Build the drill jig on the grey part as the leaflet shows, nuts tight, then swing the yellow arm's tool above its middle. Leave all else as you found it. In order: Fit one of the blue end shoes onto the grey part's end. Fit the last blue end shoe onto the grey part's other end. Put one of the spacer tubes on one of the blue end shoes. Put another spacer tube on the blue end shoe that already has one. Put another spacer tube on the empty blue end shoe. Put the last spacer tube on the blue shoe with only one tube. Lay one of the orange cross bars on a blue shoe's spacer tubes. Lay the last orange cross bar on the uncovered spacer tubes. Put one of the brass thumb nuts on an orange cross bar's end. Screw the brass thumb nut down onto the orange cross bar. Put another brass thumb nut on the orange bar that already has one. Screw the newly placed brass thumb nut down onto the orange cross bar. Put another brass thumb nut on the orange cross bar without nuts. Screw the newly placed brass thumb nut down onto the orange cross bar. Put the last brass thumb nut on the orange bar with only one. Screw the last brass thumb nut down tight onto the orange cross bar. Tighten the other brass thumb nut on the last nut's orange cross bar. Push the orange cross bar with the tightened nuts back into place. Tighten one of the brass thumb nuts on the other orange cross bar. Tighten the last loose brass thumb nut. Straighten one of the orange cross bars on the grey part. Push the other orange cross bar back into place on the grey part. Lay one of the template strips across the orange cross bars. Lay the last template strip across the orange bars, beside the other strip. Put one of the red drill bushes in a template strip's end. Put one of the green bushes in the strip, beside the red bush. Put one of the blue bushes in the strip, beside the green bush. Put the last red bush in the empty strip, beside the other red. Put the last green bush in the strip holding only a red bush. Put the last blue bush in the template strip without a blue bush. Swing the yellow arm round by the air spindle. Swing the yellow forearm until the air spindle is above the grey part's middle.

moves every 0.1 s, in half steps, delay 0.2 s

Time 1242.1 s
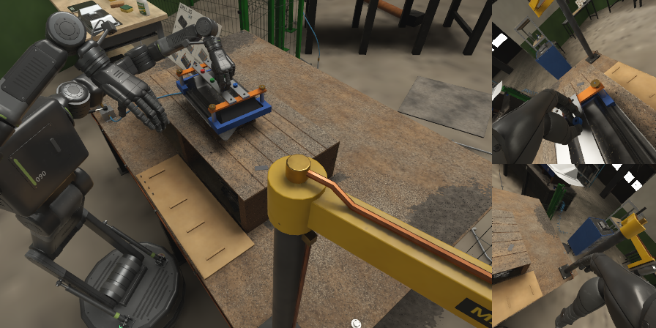C546 R431613399499600500594500466096t515488623i521606624m504606625r487607622l472604602e367593345 L467671519500600495448504586010t515465624i524440625m505442625r490457556l478459551e385649542

hold
L496498499
hold
L496498499
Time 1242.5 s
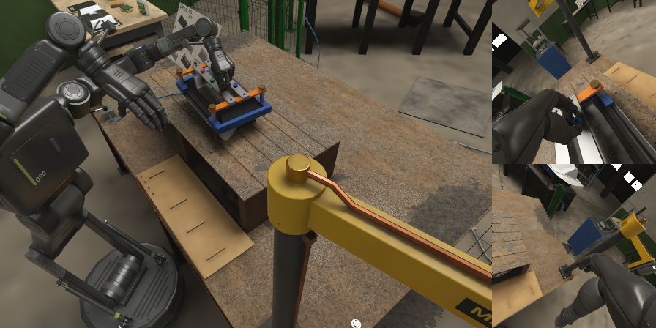C546 R431613399499600500594500466096t515488623i521606624m504606625r487607622l472604602e367593345 L466671519500600495448504586010t515465624i524440625m505442625r490457556l478459551e384649543

L496498500
L497498501
hold
Lt501486495
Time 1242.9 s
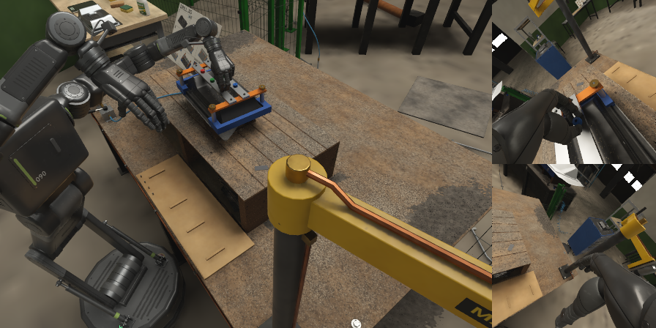C546 R431613399499600500594500466096t515488623i521606624m504606625r487607622l472604602e367593345 L466671519500600495448504586009t515465624i524440625m505442625r490457556l478459551e384649543

L499496497
L499500497
L497502497
L497502497
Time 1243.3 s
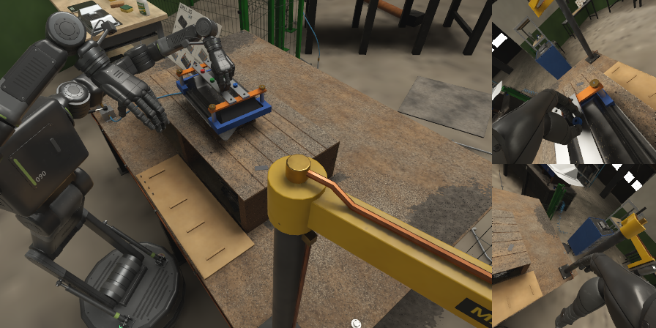C546 R431613399499600500594500466096t515488623i521606624m504606625r487607622l472604602e367593345 L466671519500600495448504586009t514465624i524440625m505441625r490457556l478459551e384649543

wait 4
L496498499
hold
L496496499
hold
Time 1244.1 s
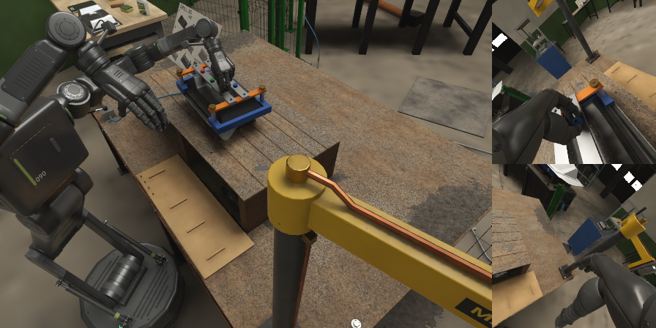C546 R431613399499600500594500466096t515488623i521606624m504606625r487607622l472604602e367593345 L466672519500600495448504586009t514465624i524440625m505441625r490457556l478459551e384649543

hold
hold
R471498491503498499500t500505501i500495501m500495500r500495500l500497502e479484482 Lt501492498i499505498m500503499
R441500482503494499500t500510501i500490501m500489500r500489500l500492504e462478458 Lt500499500i500501500m500501500
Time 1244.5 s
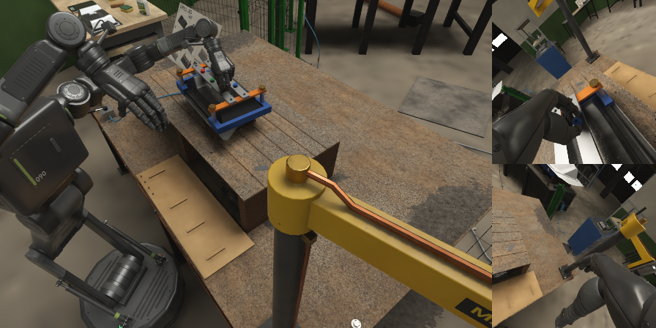C546 R431613399499600500594500466096t515488623i521606624m504606625r487607622l472604602e367593345 L466672519500600495448504586009t514465624i524440625m505441625r490457556l478459551e384649543

R410498473505492498500t500511501i500487501m500488500r500488500l500491504 Lt500501500i500499500m500499500
R393500466507490498500t500512500i500488500m500488500r500488500l501492504 Lt500501500i500498500m500498500
R384500463507490498500t500505501i500498500m500499500r500494500 L497492497t500501500i500498500m500498500
R386502462507490498500t501519500i500492500m500495500r500495500l500495502 L498488499t500502500i500497500m500497500
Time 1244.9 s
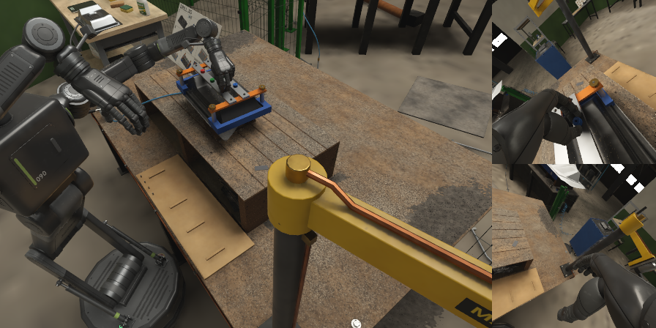C546 R416613395501600503596500471076t515501624i521591626m504593625r488593622l472595607e358591333 L466672519500600495448504586013t514467625i524439626m505440626r490457556l478459551e384649543

R386502462509490499500t500503500i500498500 L498476499t501508500i500493500m500492500r500501502l500501502
R389502461509490499500t500511499i500494500l500498501 L501462498501500498500t501510500i500491500m500490500r500502506l500501503
R390502457511492500500t499494499i500501500 L512456496504506495500m501492500r500501505l501503504
R392504453513494500500e431522434 L526458493505514491500r500501503l501501505
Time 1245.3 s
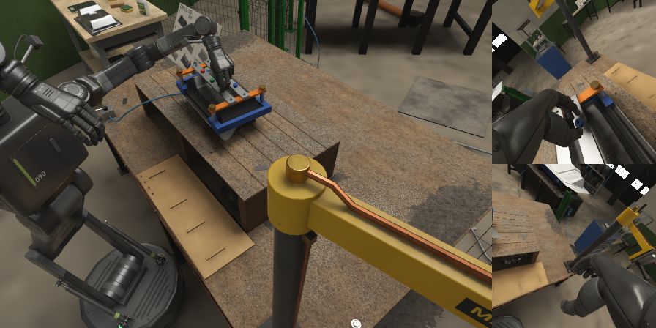C546 R393614388503600509597499478060t515512625i521586626m504588625r488588622l472590609e346593317 L466668519500600495448504586028t515474625i524431626m505432626r490459559l478459553e386649542

R398508443518498498500e421534426 L544468486507522486500r500500502
R414510434522504498500t500497500e417548424 L556480482510528480500r500500502l500500503
R458512431525514496500 L559492479514528475500r500500502
R505514436527522495500 L558498481512528473500r500500502l500500502
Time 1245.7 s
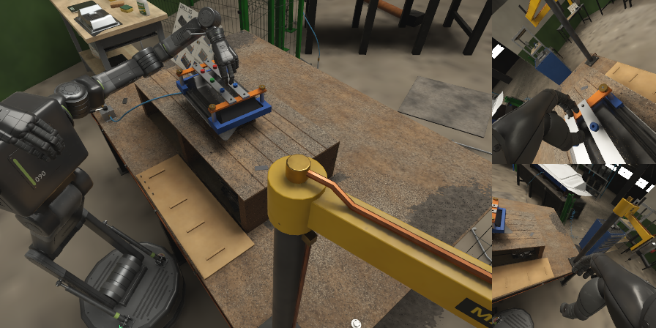C546 R373616378505598520598499479066t515507624i521587626m504588625r488588622l472590609e331600301 L474661517509600499461505592035t515478625i524428626m506428626r490459563l479461558e397650534

R546514447526528493500 L556498482511526470500r500500502
R568514455524530492500 L554498482509524469500
R580514462522532491500 L546496481508522467500r500501501
R584514463521532489500 L540492479506520466500
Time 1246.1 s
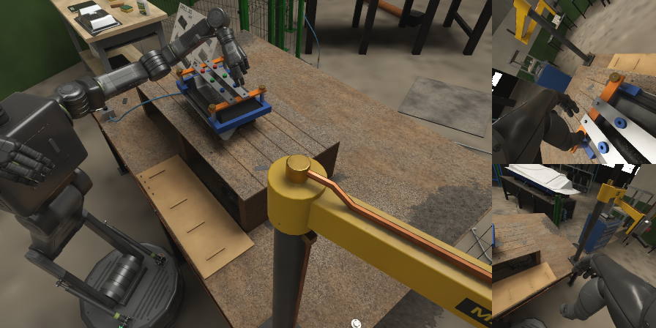C546 R380619367515592536592500461066t515506624i521587626m504588625r488588622l472590609e324611293 L487661513529596503480503598035t515478625i524428626m506428626r490459565l478461560e405650527

R582516462520532486500 L534490477505518463500
R579518461520530486500 L529486474505518463500
R572520461521530484500 L522484474503516463500
R562520459522530481500 L516482474501516462500
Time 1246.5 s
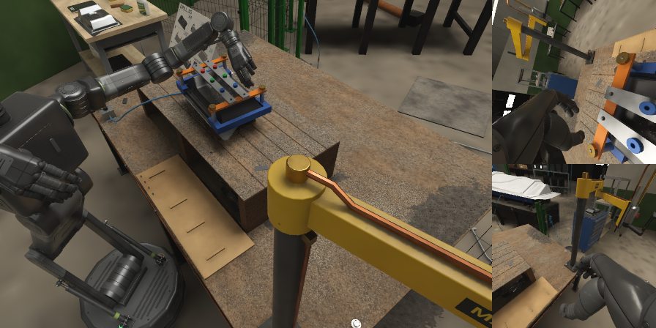C546 R398622360531584544582500443066t515506624i521587626m504588625r488588622l472590609e327617291 L495659509552586501494503600035t515478625i524428626m506428626r490460566l478461560e405652526

R544522457523528479500 L510480474501516462500
R526524452524524477500 L506476472499516461500
R507524447522522474500 L500472472499514463500e475512523
R492524441522522474500 L494470470497514463500
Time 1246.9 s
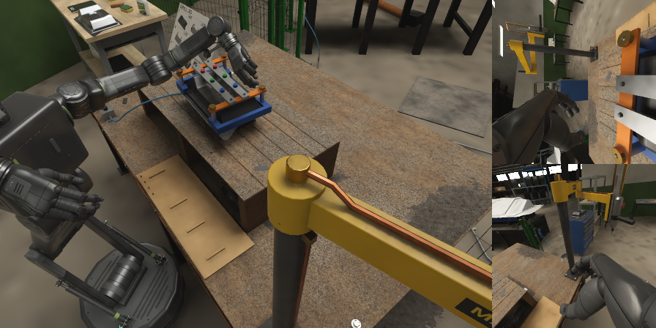C546 R409626352550571549569500428066t515506624i521587626m504588625r488588622l472590609e324625288 L499655504572569494506502600035t515478625i524428626m506428626r490460566l478461560e402656529

R481526435522522474500 L487468467497516463500
R479524430521520474500 L483466466494518464500
R487520427517522472500 L480462467494518464500
R497514422516526474500 L478462466492516463500
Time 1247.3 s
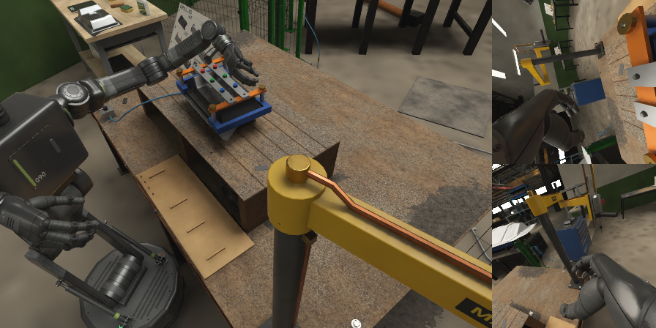C546 R408631339569553549558500419066t515506624i521587626m504588625r488588622l472590609e308636284 L498648497586548485517501599035t515478625i524428626m506428626r490460566l478461560e396658534

R511510419513528477500 L474462467492516463500
R522506419512530479500 L470464465492518465500
R525502433509526482500 L466466464490518464500
R523500451507520488500 L465468461487516465500
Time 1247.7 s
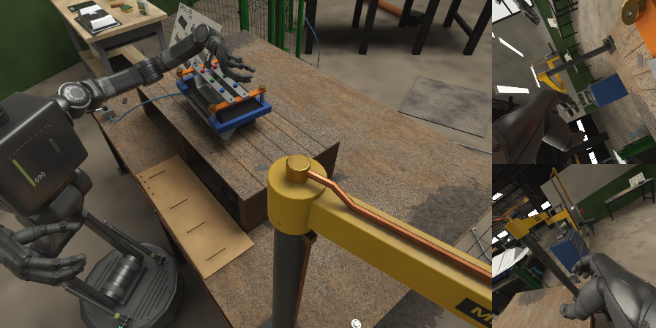C546 R410632323585535539542500409066t515506624i521587626m504588625r488588622l472590609e298642284 L493640490593524472529500596035t515478625i524428626m506428626r490460566l478461560e391661537

R514500473502512494500 L463474463487516465500
L458478463487516465500
L458488465485514465500
R498498499 L456494464485512465500e489576472
